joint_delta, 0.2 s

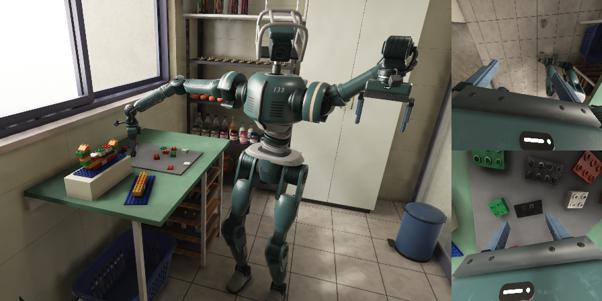R joints 69 89 -103 56 -70 62 5, 270 -718 62, -1 0 -100, -69 -73 0, 74. L joints 10 128 -1 93 128 -97 2, 332 479 451, 0 0 -100, 0 -100 0, 110. Torso joints 463. Base. Camera 1275 559 679, -78 -51 -37, -56 83 4

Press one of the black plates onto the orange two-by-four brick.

R487485492468521490492500 L501500499501500500500500 B500500500
